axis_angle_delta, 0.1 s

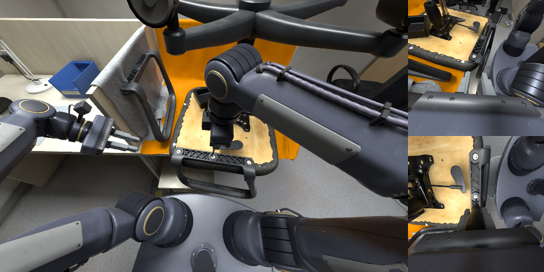R 269 8 233, 10 5 -99, -99 -7 -10, 27. L 244 276 190, 20 -74 -65, -97 -26 0, 26. Base. Head 9 54. Camera 42 12 571, 57 9 -81, 15 -99 0

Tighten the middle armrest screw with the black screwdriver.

right position: 0.2 -0.1 0.1; rotation: -0.13 -0.04 0.99 23.2; gripper: 0.0
left position: 0.0 0.0 0.0
base: 0.0 0.0 0.0
head: -0.1 0.0
